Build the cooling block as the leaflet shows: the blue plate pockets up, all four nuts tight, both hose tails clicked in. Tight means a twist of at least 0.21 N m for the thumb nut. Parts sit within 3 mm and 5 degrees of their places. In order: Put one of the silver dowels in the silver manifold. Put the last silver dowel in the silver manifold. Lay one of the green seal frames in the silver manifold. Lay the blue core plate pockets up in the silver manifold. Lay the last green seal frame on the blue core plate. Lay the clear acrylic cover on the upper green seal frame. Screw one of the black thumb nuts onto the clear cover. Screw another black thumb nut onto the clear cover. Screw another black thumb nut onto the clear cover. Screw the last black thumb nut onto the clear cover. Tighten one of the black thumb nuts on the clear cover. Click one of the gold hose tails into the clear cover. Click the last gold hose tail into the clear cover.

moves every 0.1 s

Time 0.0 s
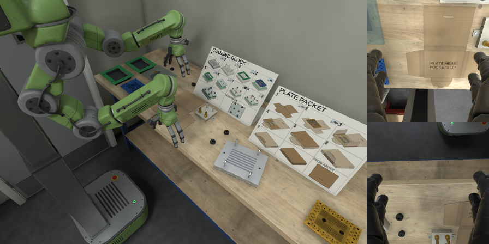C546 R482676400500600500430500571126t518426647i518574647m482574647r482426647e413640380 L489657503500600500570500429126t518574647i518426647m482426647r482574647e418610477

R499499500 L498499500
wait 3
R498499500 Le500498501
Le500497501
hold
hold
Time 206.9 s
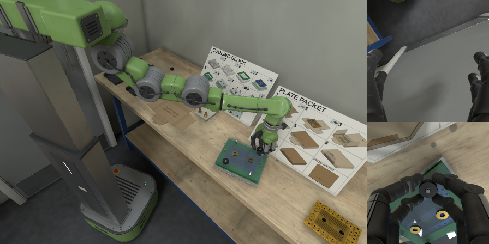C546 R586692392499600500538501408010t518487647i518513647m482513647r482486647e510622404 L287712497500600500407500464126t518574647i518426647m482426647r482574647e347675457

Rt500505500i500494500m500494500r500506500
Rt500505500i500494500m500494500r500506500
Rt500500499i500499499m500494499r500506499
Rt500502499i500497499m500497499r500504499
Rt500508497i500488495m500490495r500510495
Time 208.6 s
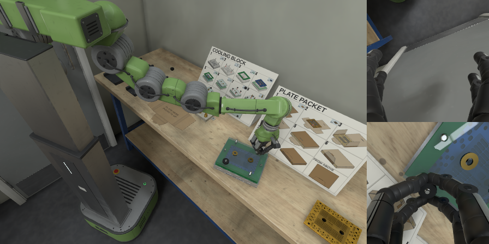C546 R586693392500600500400500491000t519495645i518505646m482505645r482494645e510629404 L287712497500600500407500464126t518574647i518426647m482426647r482574647e346675457

R499498499500554500500
R499498499500554499500
R499498499500553500500
R499498499500553500500
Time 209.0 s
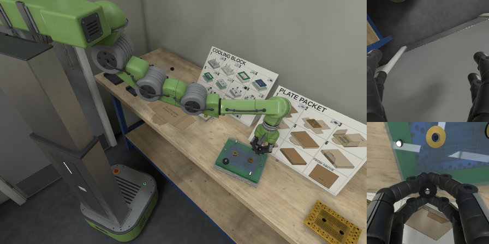C546 R586693392500600500425500567000t519495645i518505646m482505646r482494645e509631404 L287712497500600500407500464126t518574647i518426647m482426647r482574647e347675457

R499498499500554500500
R499498499500554500500
R499498499500553500500
R498498499500553500500
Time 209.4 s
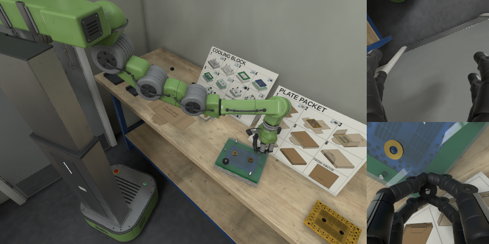C546 R586693392500600500498500600000t519495645i518506646m482505646r482494645e510632404 L287712497500600500407500464126t518574647i518426647m482426647r482574647e347675457

R498498498500554500500
R498498498500554500500
R498498499500554500500
R498498499500546500500
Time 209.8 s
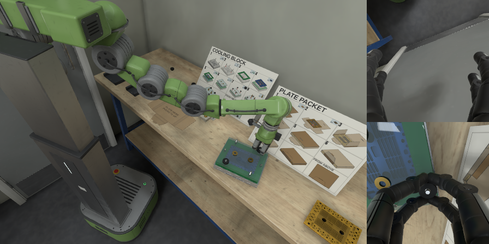C546 R586693392500600500572500569000t519495645i518506646m482505646r482494645e510633404 L287712497500600500407500464126t518574647i518426647m482426647r482574647e347675457

R498498499500531500500
R498498499500521500500
R498498499500518500500
R498498499500517500500
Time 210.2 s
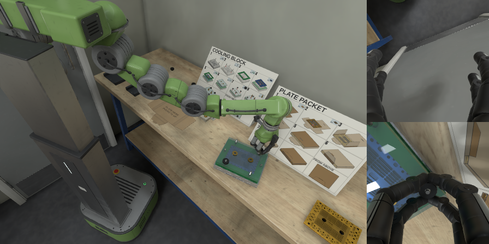C546 R586693392500600500593500537000t519495645i518506646m482505646r482494645e510633404 L287712497500600500407500464126t518574647i518426647m482426647r482574647e347675457

R498498499500517500500
R498498498500518500500
R498498498500518500500
R498498499500517500500
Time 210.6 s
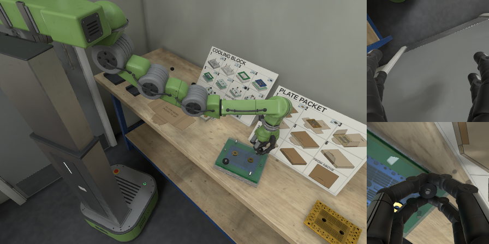C546 R586693392499600500599501510000t519495645i518506646m482505646r482494645e510633404 L287712497500600500407500464126t518574647i518426647m482426647r482574647e347675457

R498498499500517500500
R498498499500518499500
R498498499500518499500
R498498499500526500500
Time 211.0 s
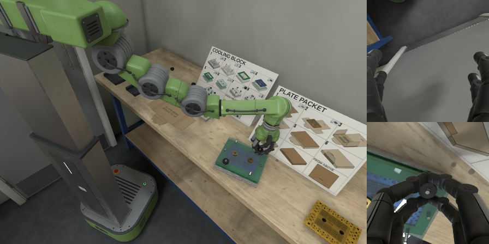C546 R586693391500600500599500483000t519495645i518506646m482505646r482494645e510634404 L287712497500600500407500464126t518574647i518426647m482426647r482574647e347675457

R498498499500540500500
R498498499500538500500
R498498499500520500500
hold
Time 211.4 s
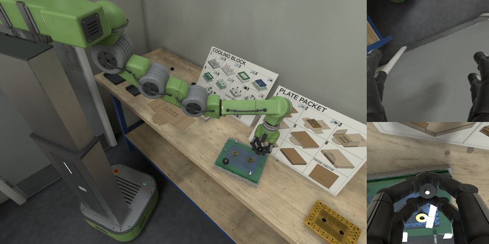C546 R586693391499600500580500441000t519495645i518505646m482505646r482494645e510633404 L287712497500600500407500464126t518574647i518426647m482426647r482574647e347675457

hold
Rt500514493
R498497499500495500500t500508496i500485492m500486492r500514492
R498497499500475500500t500496500i500500498m500501498r500500498
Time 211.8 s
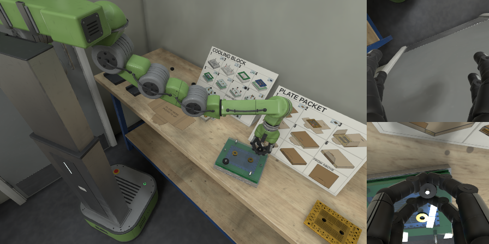C546 R586693391499600499582500442000t519495645i518506646m482503645r482496645e510633404 L287712497500600500407500464126t518574647i518426647m482426647r482574647e347675457

R498497499500454500500t499488502i500511501m500513502r500487502
R498497499500444500500t499487502i500513501m500517503r500485503
R498498499500441500500t499487502i500513501m500517503r500485503
R498500500500441500500t499494500i500507500m500508501r500493501
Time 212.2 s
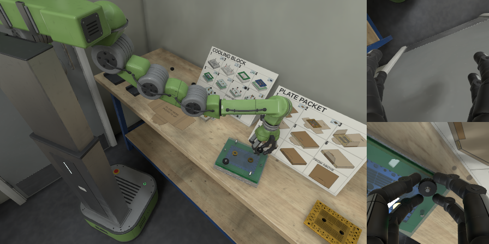C546 R586692391500600499599500516019t519482647i518517647m482517647r482483647e510633404 L287712497500600500407500464126t518574647i518426647m482426647r482574647e346675457

R499500500500442500500t500499500i500501500m500502500r500498500
R499500500500443501500t500502500m500499500r500501500
R499500500500443501500
R499498500500443500500m500499500r500501500
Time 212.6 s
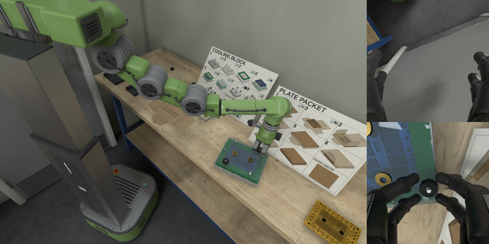C546 R586692391500600499550500586021t518481647i518519647m482519647r482481647e510632404 L287712497500600500407500464126t518574647i518426647m482426647r482574647e347675457

R498499500500443500500
R498499500500443500500
R498499500500442500500
R499499500500442500500
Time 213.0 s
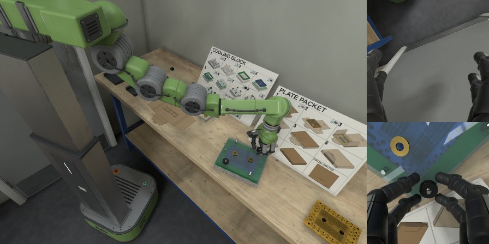C546 R586692391500600500466500594021t518482647i518518647m482519647r482481647e509632404 L287712497500600500407500464126t518574647i518426647m482426647r482574647e347675457

R499499500500442500500
R499499500500443500500
R499499500500443500500
R499499499500442500500
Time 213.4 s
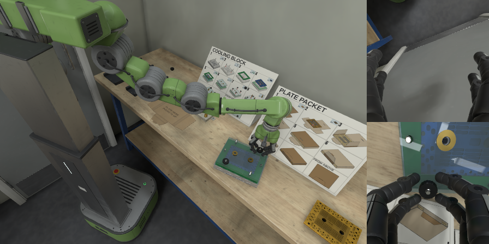C546 R586693391500600500406500533021t518482647i518518647m482519647r482481647e510630404 L287712497500600500407500464126t518574647i518426647m482426647r482574647e347675457

R499499499500443500500
R499498500500443500500
R499499500500446500500
R498499500500467500500
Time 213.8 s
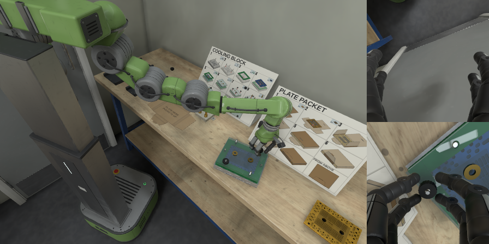C546 R586693391499600500413500451021t518482647i518518647m482519647r482481647e510627404 L287712497500600500407500464126t518574647i518426647m482426647r482574647e347675457

hold
R499499500501499499500
hold
R499499499500500500500
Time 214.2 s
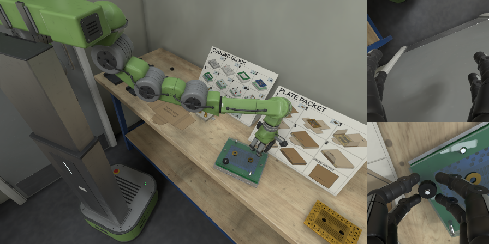C546 R586693391500600501418501443021t518482647i518518647m482519647r482481647e510627404 L287712497500600500407500464126t518574647i518426647m482426647r482574647e347675457

hold
hold
Rt500503500i500497500m500497500r500503500
Rt500506500i500495500m500495500r500506500
Ri500495500m500495500
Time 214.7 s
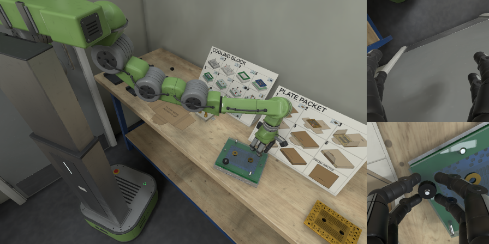C546 R586693391500600501418500443016t518484647i518516647m482517647r482483647e510627404 L287712497500600500407500464126t518574647i518426647m482426647r482574647e347675457

Rt500506500i500495500m500495500r500506500
Rt500506500i500495500m500495500r500506500
Rt500506500i500495500m500495500r500506500
Rt500506500i500495500m500494500r500501499
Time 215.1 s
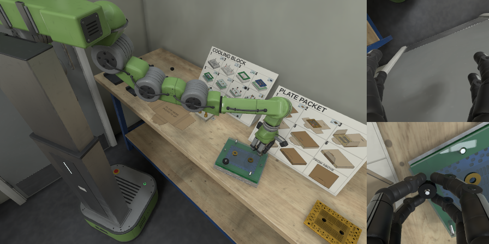C546 R586693391500600501418500443003t518492647i518511647m482512647r482489648e510627404 L287712497500600500407500464126t518574647i518426647m482426647r482574647e347675457

Ri500495500m500499500
R499499500500503500500t500502499i500497500m500498499r500503499
R499499500500520500500t500507496i500491495m500489495r500513495
R499499500500539500500t500512493i500484491m500481491r500520491
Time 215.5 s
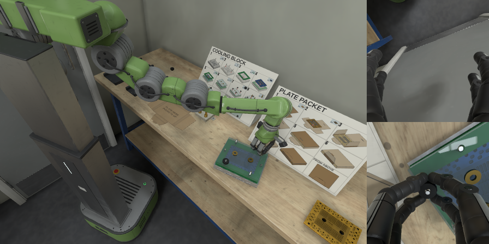C546 R586693391500600501411500454000t518494647i518507647m482510647r482490647e510627404 L287712497500600500407500464126t518574647i518426647m482426647r482574647e347675457

R498499500500547500500t500514493i500483490m500480490r500520490
R498498499500548500500t500514493i500481490m500480490r500520490
R498498499500548500500t499516492i500480489m500478488r500521489
R498498499500548500500t499516491i500479488m500478488r500521488
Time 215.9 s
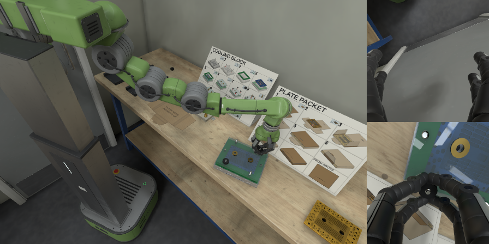C546 R586693392500600501403500524000t519495646i518505645m482506645r482495645e510630404 L287712497500600500407500464126t518574647i518426647m482426647r482574647e347675457

R498498499500548500500
R499498500500548500500r500521488
R498497500500548500500
R498497500500548500500t499512494i500485492m500485492r500515492
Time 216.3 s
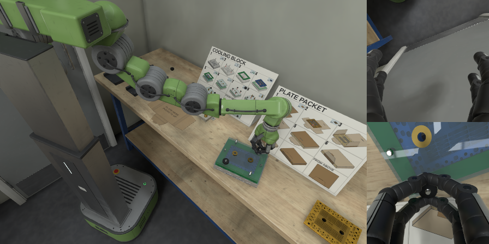C546 R586693392500600500444500583000t519497645i518503644m482503644r482498644e509631404 L287712497500600500407500464126t518574647i518426647m482426647r482574647e347675457

R498497499500548500500t499511495i500487494m500487493r500513494
R498497500500545500500
R498498500500528500500i500487493
R498498500500510500500t499512494m500484492r500512493
